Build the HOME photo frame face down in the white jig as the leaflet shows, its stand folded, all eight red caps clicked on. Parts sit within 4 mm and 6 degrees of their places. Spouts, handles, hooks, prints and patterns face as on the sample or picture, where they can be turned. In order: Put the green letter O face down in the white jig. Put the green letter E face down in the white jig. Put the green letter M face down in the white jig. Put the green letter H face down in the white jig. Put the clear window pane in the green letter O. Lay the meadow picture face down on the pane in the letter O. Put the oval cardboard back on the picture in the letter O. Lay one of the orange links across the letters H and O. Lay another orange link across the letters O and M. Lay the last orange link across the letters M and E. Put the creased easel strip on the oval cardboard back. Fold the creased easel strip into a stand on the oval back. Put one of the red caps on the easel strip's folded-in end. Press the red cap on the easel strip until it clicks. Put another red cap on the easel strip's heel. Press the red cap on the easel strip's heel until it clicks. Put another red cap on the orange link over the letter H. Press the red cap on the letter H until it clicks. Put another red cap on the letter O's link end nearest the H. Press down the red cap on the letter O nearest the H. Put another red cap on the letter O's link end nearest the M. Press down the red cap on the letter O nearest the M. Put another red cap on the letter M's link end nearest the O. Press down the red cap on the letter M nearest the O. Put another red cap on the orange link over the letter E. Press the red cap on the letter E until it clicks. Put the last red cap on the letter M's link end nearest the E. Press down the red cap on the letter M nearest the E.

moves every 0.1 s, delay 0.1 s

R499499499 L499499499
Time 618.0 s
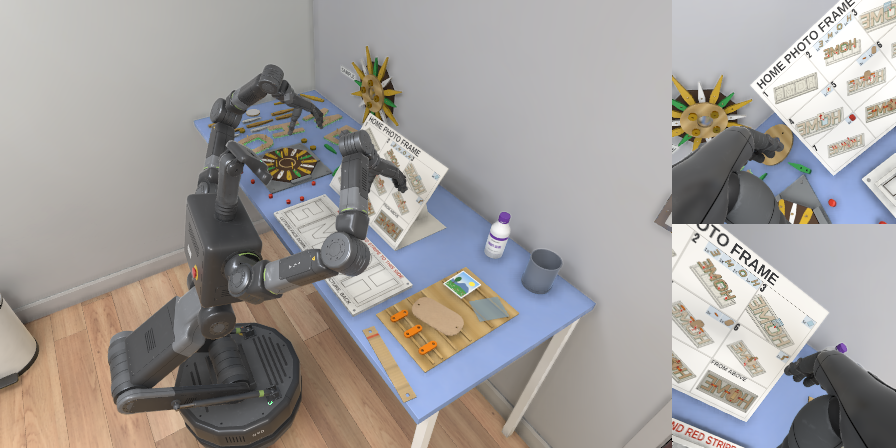C541 R532706524500600500591500542096t515488623i521606624m504606625r487607622l472604602e502695444 L471698606500600500409500458096t515512623i521394624m504394625r487393622l472396602e395697630

R498496499 L498496499
R497489498e501496502 L497489498e508499502
R497481498501500499500e500490502 L496481497501500499500e512495502
R497474498e498483502 L497475497e512489501
R497472498e496480504 L497472498e510485498
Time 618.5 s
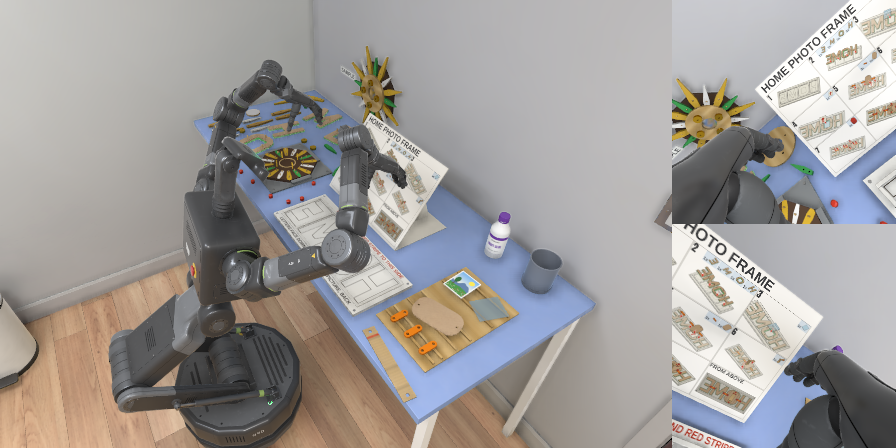C541 R531700523501600501591499542096t515488623i521606624m504606625r487607622l472604602e502693444 L470693605501600500409501458096t515512623i521394624m504394625r487393622l472396602e398695631

R498470499e495478506 L499470499e510482496
R500475499e496480504 L500474500500500500500e507483497
R501477499e495479502 L500477500e504483497
R500480499e495480501 L500480499e502484498
R499480500e496481502 L500480499e503484497
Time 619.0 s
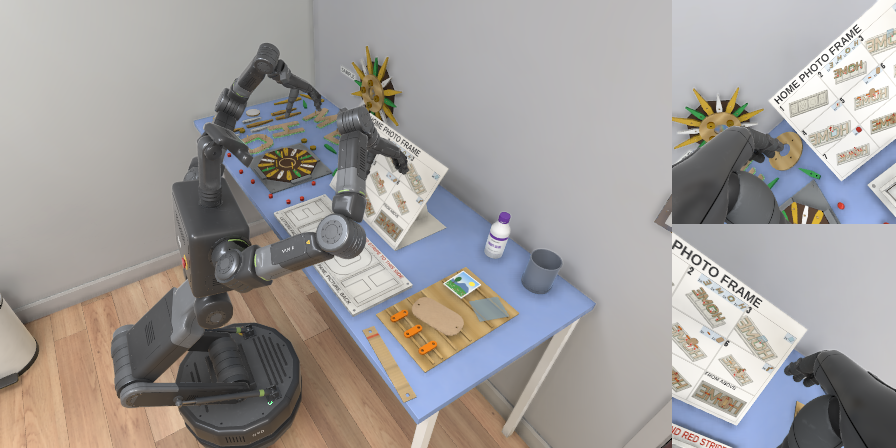C541 R531687523501600500591499542096t515488623i521606624m504606625r487607622l472604602e499682446 L469680605501600500409501458096t515512623i521394624m504394625r487393622l472396602e401687629

R499479500e496480502 L500478499e503483497
R500477499e495479502 L500477499e504483497
R501479499e496480502 L500479499e504484497
R501480499e496480502 L501480499e505485497
R501481500e497481502 L501480500e505485497
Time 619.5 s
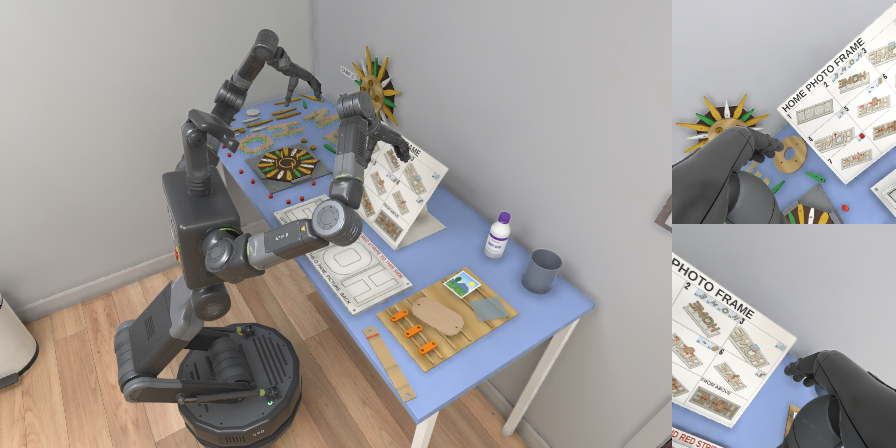C541 R531677523501600500591499542096t515488623i521606624m504606625r487607622l472604602e497672447 L470670605501600500409501458096t515512623i521394624m504394625r487393622l472396602e403678627

R500482500e497481502 L501481500500500501500e506486497
R500484500500500500500e498483501 L501484500e504487498
R500490499e499488501 L501490500e501491500
R501497499e502497501
Re502501501
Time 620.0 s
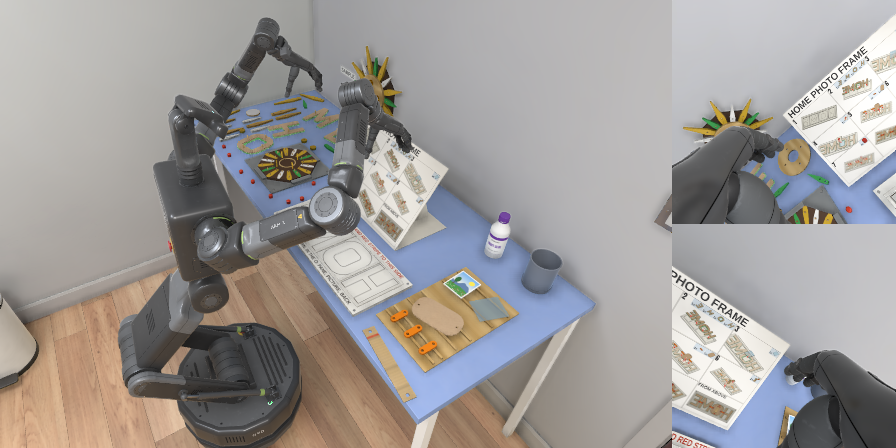C541 R532670523500600500591500542096t515488623i521606624m504606625r487607622l472604602e495663447 L470663606500600500409500458096t515512623i521394624m504394625r487393622l472396602e405671626

R500498500500500500500
hold
R498497499
R498498498
R498499499
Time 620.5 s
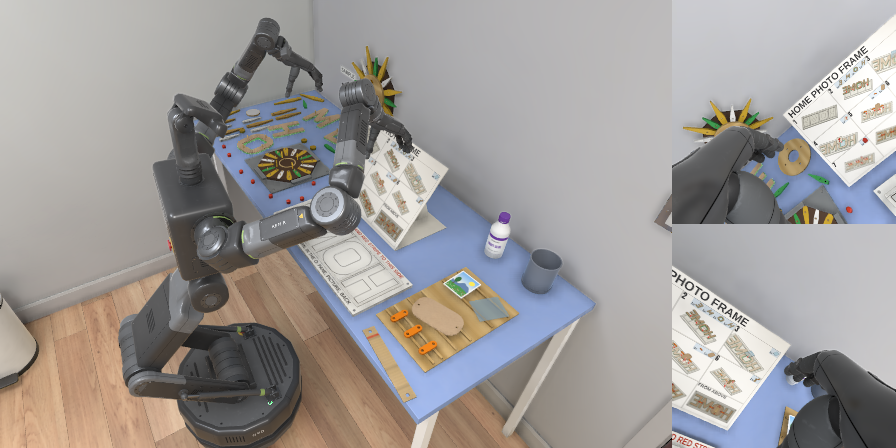C541 R532670524500600500591500542096t515488623i521606624m504606625r487607622l472604602e496663447 L471663606500600500409500458096t515512623i521394624m504394625r487393622l472396602e405671627

R497500501502499501500
R495501504504499503500
R493503507507498506500e501503497 L499499499
R490504510509498508500e501504495
R487504512512497510500e502506493
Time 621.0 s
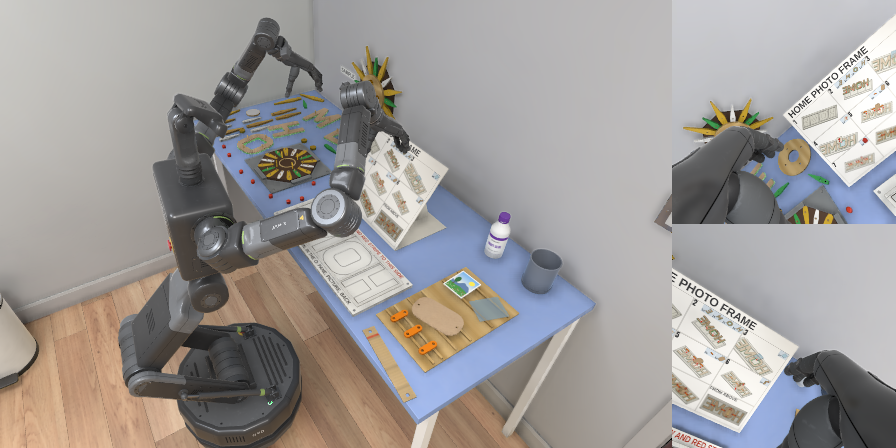C541 R530672526494600507590502544096t515488623i521606624m504606625r487607622l472604602e496664447 L471663606500600500409500458096t515512623i521394624m504394625r487393622l472396602e405671627

R483503515515497512500e503509491
R480502516518497515500e504510491
R476499517519497518500e504512490
R474495517521498522500e504514489
R471491516523499526500e504515488
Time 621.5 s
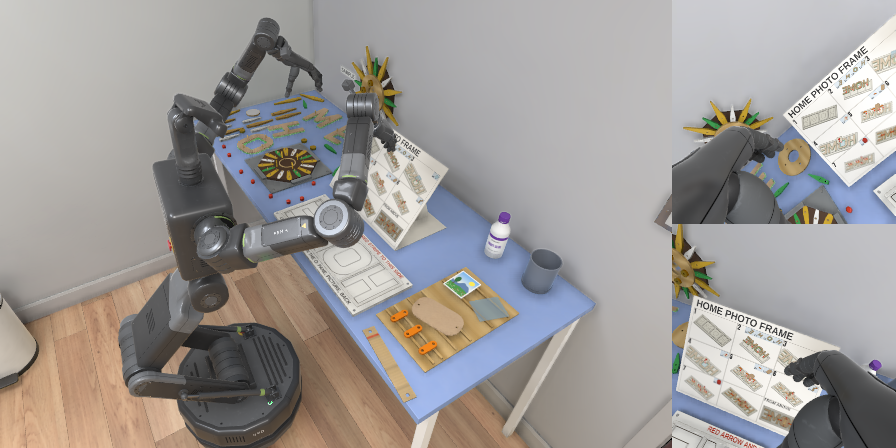C541 R519672536469589533586511550096t515488623i521606624m504606625r487607622l472604602e498669442 L471663606500600500409500458096t515512623i521394624m504394625r487393622l472396602e404671627

R469486514524499529500e503517484
R469478511525500532500e503517485
R471471506525501536500e502518483
R474465501525501541500e502519484
R479459495524501545500e500519481
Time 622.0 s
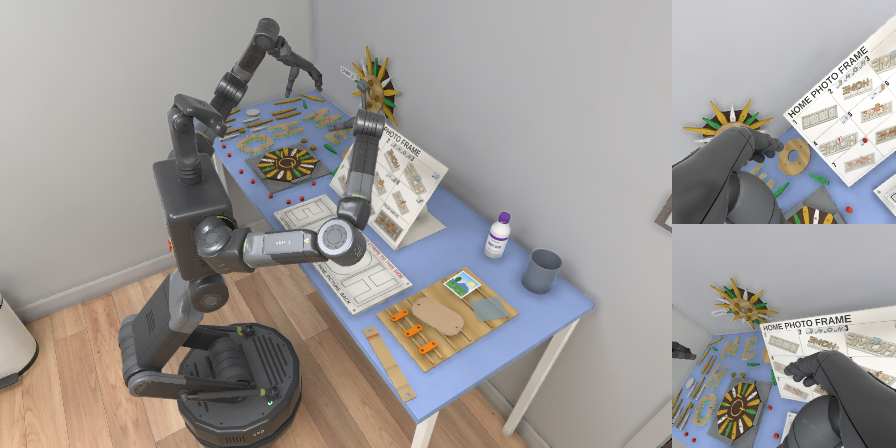C541 R503661543432541562574532559096t515488623i521606624m504606625r487607622l472604602e499677435 L470663606500600500409500458096t515512623i521394624m504394625r487393622l472396602e404671627

R487455489524502549500e499519480
R497453483522502552500e498521479
R507454477521501555500e498523480
R518458472519500557500e496522479
R529464469518500559500e494520478
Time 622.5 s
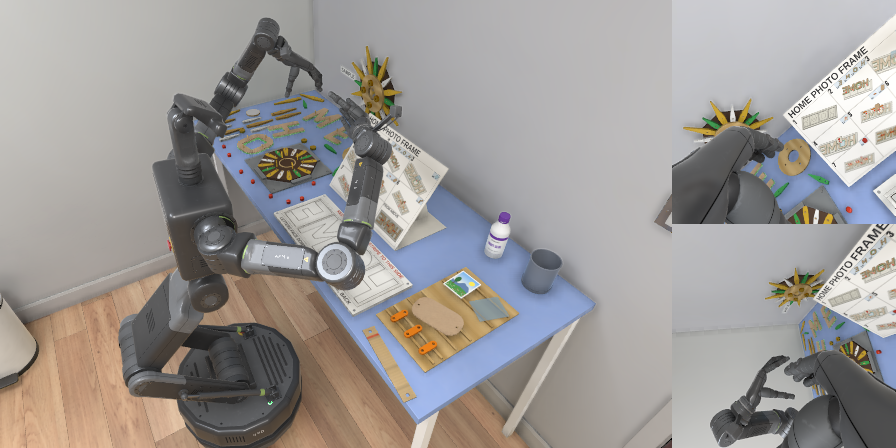C541 R501636536439452563534556576096t515488623i521606624m504606625r487607622l472604602e499686425 L470663606500600500409500458096t515512623i521394624m504394625r487393622l472396602e404671627

R539472466517500561500e492518477
R545484464515499563500e491517478
R550497464514498564500e490517478
R551509469513498564500e490515480
R550521474512499564500
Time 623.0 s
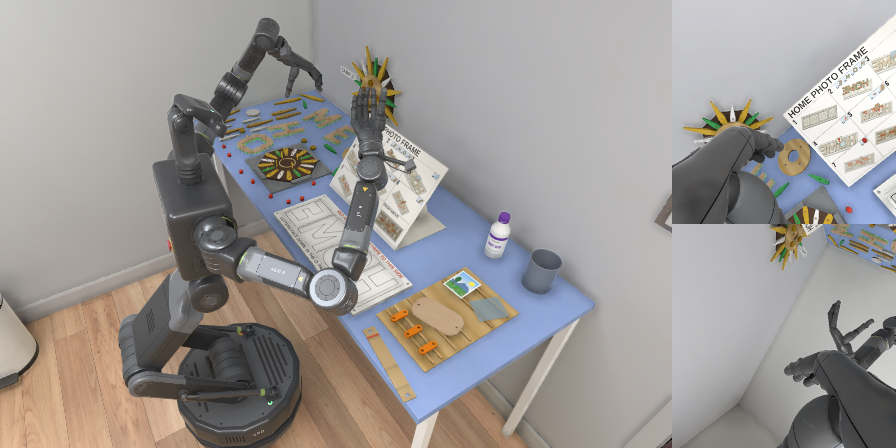C541 R526625518521412543477538590096t515488623i521606624m504606625r487607622l472604602e494695414 L471663606500600500409500458096t515512623i521394624m504394625r487393622l472396602e404671627

R544534478511500564500
R538548481510501565500e489504483
R528559482508502564500e490507485
R516568485506502561500e490506486
R506569488506504560500e491499488
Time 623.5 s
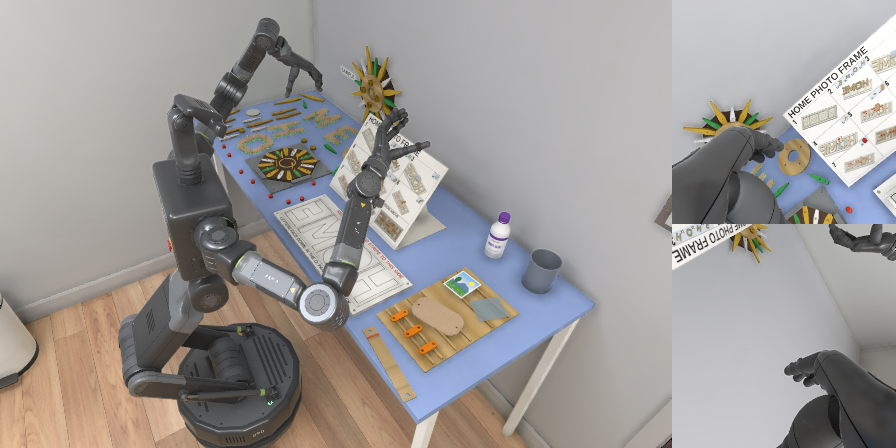C541 R549650507592475531465484592096t515488623i521606624m504606625r487607622l472604602e489698406 L471663606500600500409500458096t515512623i521394624m504394625r487393622l472396602e405671627

R497564492506506558500e495494494
R489557494506508554500e497490497
R483555493505510551500e497492496
R479551490504512548500e497491497
R476545487503514543500e497494496
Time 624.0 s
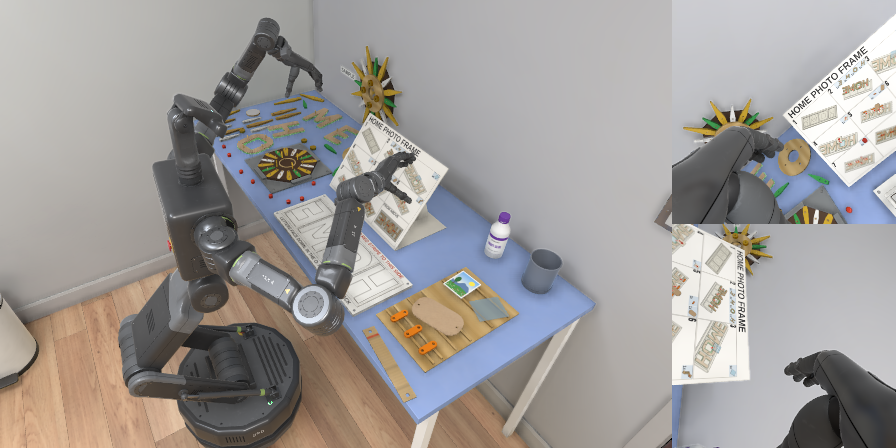C541 R545685503577560521508458590096t515488623i521606624m504606625r487607622l472604602e486696402 L471663606500600500409500458096t515512623i521394624m504394625r487393622l472396602e405671627

R473538486501515539500e498491497
R472535486500515535500e499493498
R473529486499514531500e499495498
R474525486498513527500e498495498 Le500500500
R476519487497512523500e498495499
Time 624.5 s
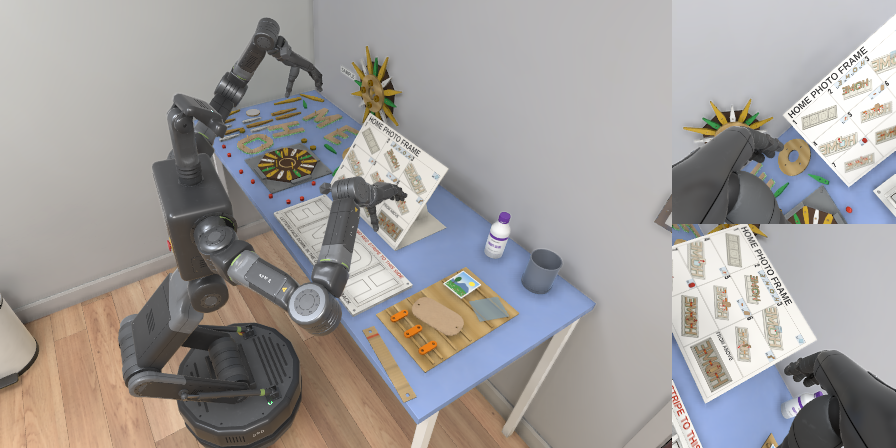C541 R530705495531595508552476582096t515488623i521606624m504606625r487607622l472604602e484693400 L471663606500600500409500458096t515512623i521394624m504394625r487393622l472396602e405671627

R479515488497511519500e498494500
R483511490497510516500
R486508492497508512500
R489506495498505508500
R493503497499503505500
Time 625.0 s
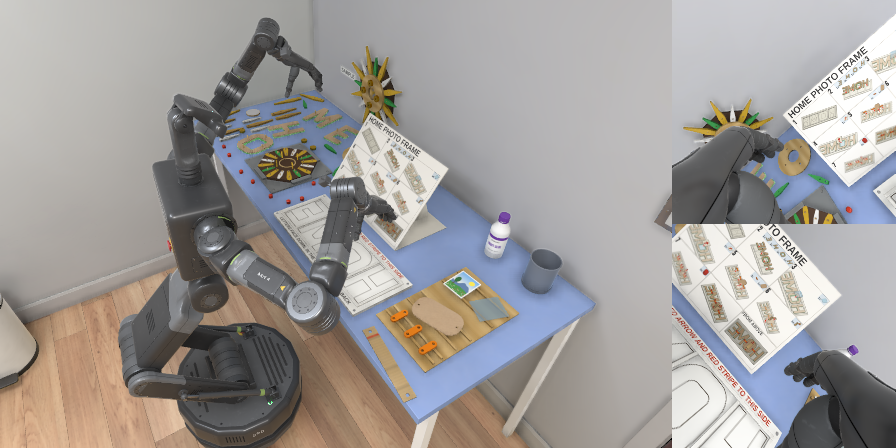C541 R520713490503600501569497572096t515488623i521606624m504606625r487607622l472604602e484691400 L471663606500600500409500458096t515512623i521394624m504394625r487393622l472396602e405671627

hold
hold
R499499500
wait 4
R498498500
hold
hold
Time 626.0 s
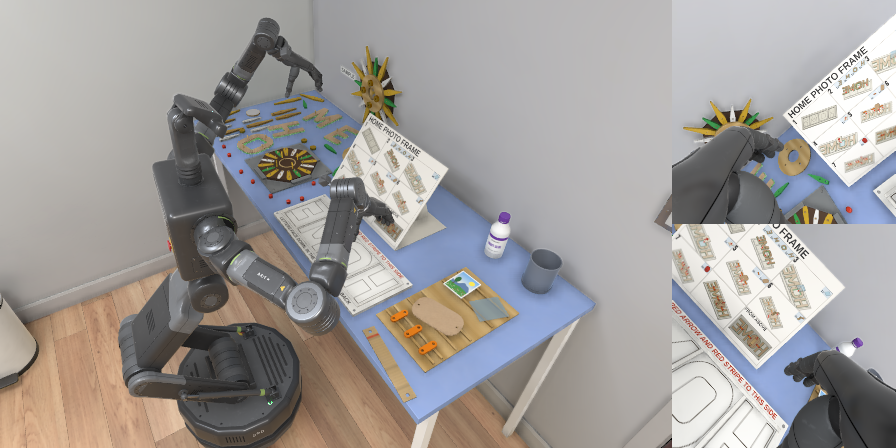C541 R519713489500600500571500571096t515488623i521606624m504606625r487607622l472604602e483691400 L471663606500600500409500458096t515512623i521394624m504394625r487393622l472396602e405671627

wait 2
Li501500500r500505501
Lm501500500r500528499l501515506
Li502500500m502500500r501560478l505546502
Lr502557452l507562477
Lr504532448l506545454
